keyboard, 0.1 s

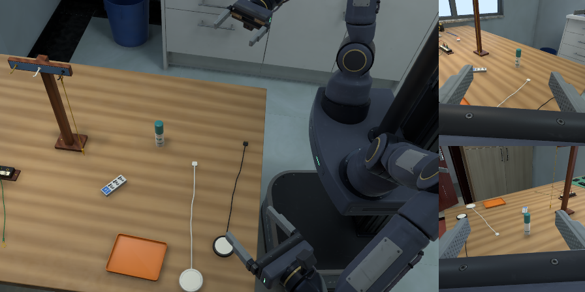R 98 753 1005, -55 9 -83, -84 -2 55, 110. L 123 779 407, -59 9 81, 81 3 59, 98. Camera 1009, 6 79 62, 100 -7 0

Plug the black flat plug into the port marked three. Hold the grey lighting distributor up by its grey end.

R> a13 f1 s17 i2 e1 l1 x11 L> d1 f6 w16 k1 e2 l1 x6
